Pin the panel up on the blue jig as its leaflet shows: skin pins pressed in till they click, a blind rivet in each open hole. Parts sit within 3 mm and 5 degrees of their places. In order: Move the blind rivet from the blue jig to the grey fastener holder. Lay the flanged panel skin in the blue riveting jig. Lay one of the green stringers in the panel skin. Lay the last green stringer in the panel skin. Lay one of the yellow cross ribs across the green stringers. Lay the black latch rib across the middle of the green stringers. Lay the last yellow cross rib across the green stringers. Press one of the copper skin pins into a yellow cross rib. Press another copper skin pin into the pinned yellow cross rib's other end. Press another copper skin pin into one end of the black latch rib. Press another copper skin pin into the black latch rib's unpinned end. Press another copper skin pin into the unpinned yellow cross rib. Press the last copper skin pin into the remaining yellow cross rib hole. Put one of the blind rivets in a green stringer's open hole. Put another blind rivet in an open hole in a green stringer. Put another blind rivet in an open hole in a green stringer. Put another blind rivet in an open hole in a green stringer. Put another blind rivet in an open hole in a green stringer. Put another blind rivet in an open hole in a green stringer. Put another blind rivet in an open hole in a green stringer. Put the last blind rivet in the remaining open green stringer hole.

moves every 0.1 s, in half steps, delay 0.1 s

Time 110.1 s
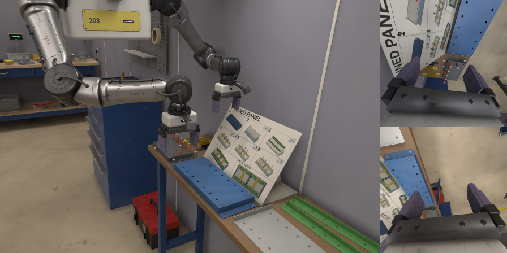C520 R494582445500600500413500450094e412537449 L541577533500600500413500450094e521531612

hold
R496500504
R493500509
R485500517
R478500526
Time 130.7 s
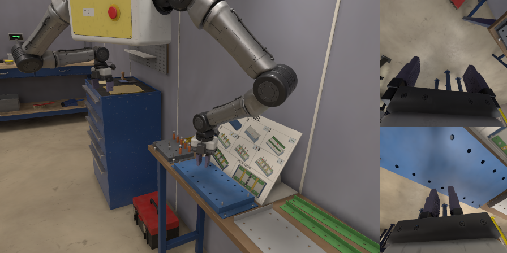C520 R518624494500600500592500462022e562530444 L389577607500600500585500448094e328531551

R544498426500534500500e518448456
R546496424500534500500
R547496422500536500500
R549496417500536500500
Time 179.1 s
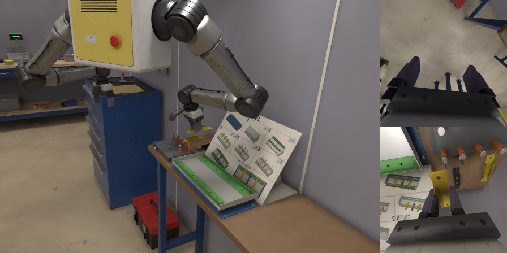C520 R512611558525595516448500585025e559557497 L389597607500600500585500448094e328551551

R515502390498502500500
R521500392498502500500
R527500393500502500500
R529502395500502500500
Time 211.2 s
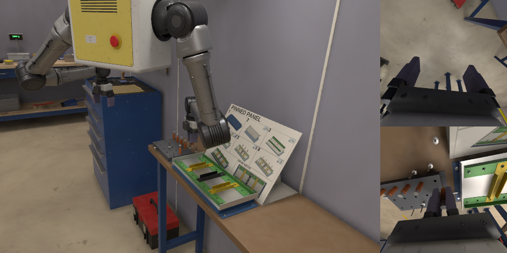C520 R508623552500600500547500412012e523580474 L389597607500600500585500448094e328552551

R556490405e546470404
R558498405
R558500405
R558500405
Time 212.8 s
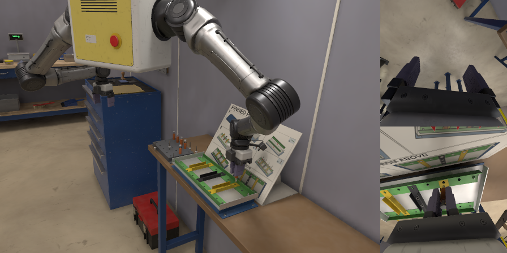C520 R549626484500600500547500412012e552537415 L389597607500600500585500448094e329551551

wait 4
R498504500
R498508500
R498514500
R500516500
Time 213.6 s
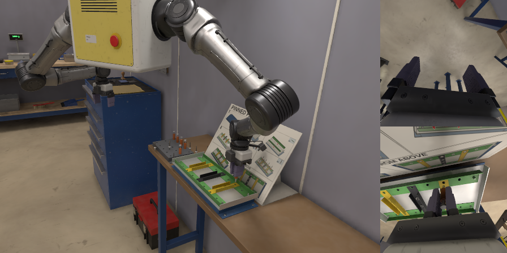C520 R549627484500600500547500412012e551537415 L389597607500600500585500448094e329551551

R500516500
R500514500
R500512500
R500508500
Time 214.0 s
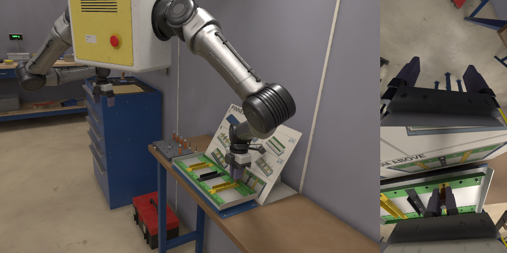C520 R549631484500600500547500412012e550540416 L389597607500600500585500448094e329551551

hold
hold
hold
R500510500
R500518500
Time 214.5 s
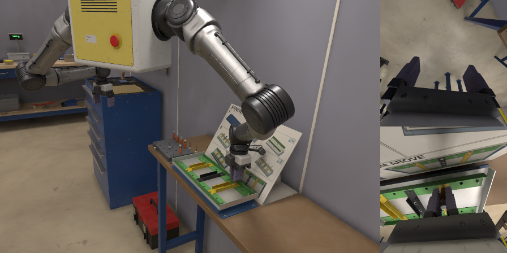C520 R549631484500600500547500412012e549540416 L389597607500600500585500448094e329551551

R500520500
R500518500
R500520500
R500516500
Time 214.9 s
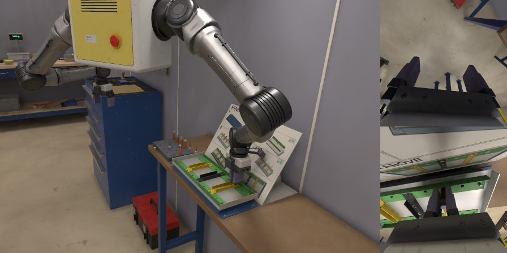C520 R549634484500600500548500412012e548542417 L389597607500600500585500448094e329551551

hold
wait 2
R498510498
R498504498
R498500500
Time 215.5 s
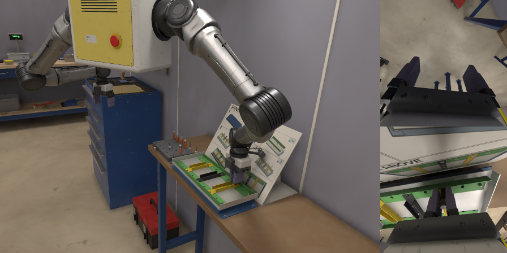C520 R549634484500600500548500412012e548543417 L389597607500600500585500448094e329551551

R498498500
hold
hold
hold
R500498500500500500514
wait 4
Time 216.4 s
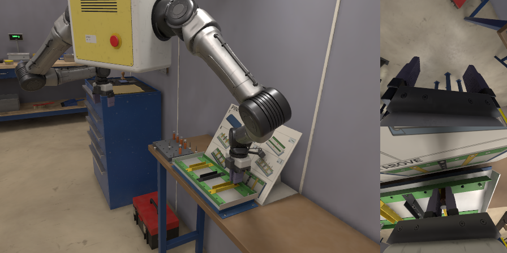C520 R549634484500600500547500412012e548543416 L389597607500600500585500448094e329551551

R500498498
hold
hold
hold
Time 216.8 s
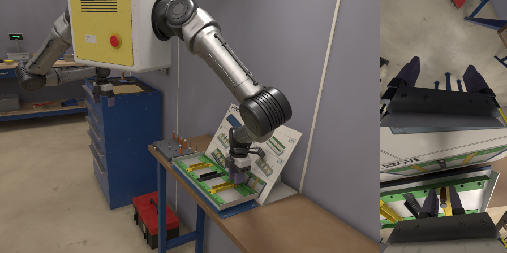C520 R549634484500600500547500412026e548542416 L389597607500600500585500448094e329551551

hold
R500490500
R498474502
R492454505500498500500
R481440510500496500500
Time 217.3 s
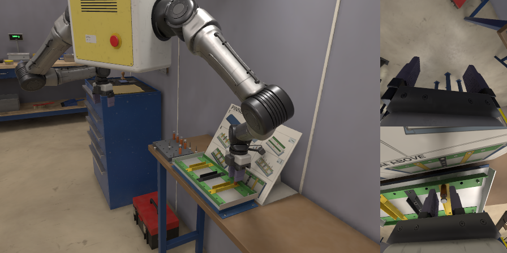C520 R548630484500600500548500412026e549541416 L389597607500600500585500448094e329551551

R460446522500492500500
R439460537500490500500
R422480551500486500500
R419494559500484500500
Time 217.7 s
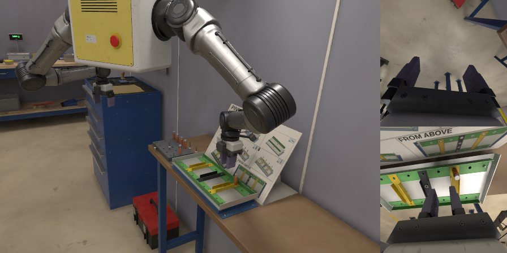C520 R538619490500600500553500415026e550539415 L389597607500600500585500448094e329551551

R423500567500482500500
R430500572500482502500
R434500578500482502500
R437500582500480500500
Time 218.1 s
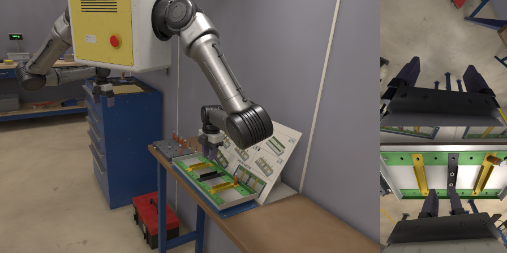C520 R522619505500600500564500423026e541556425 L389597607500600500585500448094e329551551

R439500584500480500500
R443500585500480500500
R445502585500482500500
R443502585500482500500e472542591
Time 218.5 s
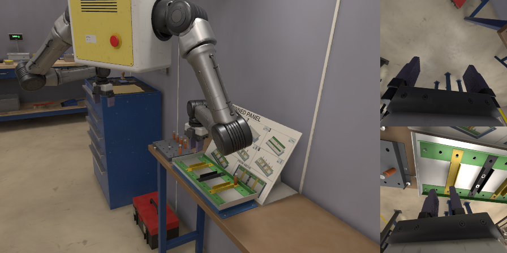C520 R509619524500600500575500434026e533570443 L389597607500600500585500448094e329551551

R443504585502482500500
R445508583502484500500
R450514577500486502500
R457516566500490502500
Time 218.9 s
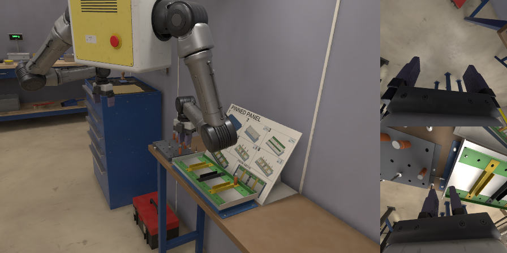C520 R496621542500600500583500444026e526578463 L389597607500600500585500448094e329552551

R472516545500494500500
R482514524500496500500
R493508509
R498502504
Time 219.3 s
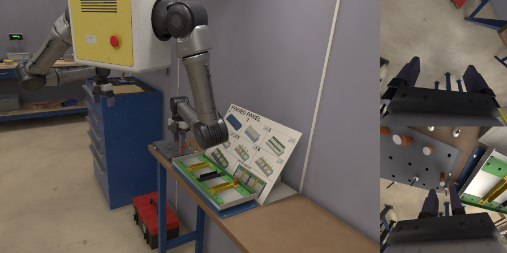C520 R491624551500600500585500448026e521580474 L389597607500600500585500448094e329551551

hold
hold
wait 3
R504510506
R509524511
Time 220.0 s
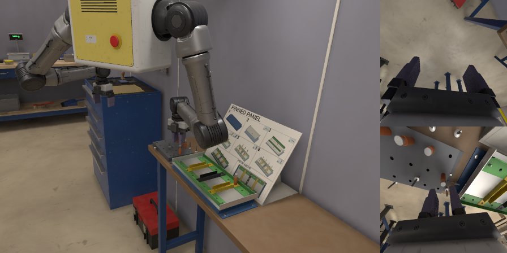C520 R491624551500600500585500448026e520580475 L389597607500600500585500448094e329551551

R509540513
R507550509
R502544504
R500532500
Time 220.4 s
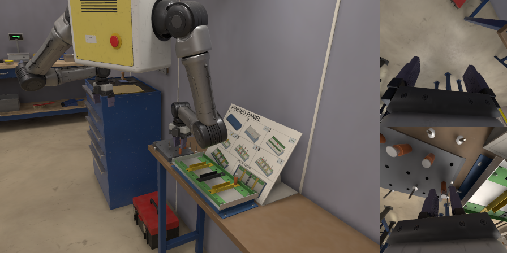C520 R492632553500600500585500448026e520580476 L389597607500600500585500448094e329552551

R500518500
hold
hold
R500498500500500500474
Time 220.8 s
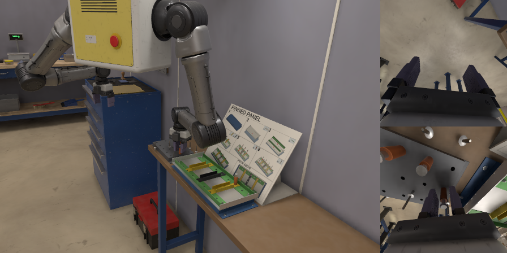C520 R493637553500600500585500448026e519581477 L389597607500600500585500448094e329551551

hold
hold
hold
hold
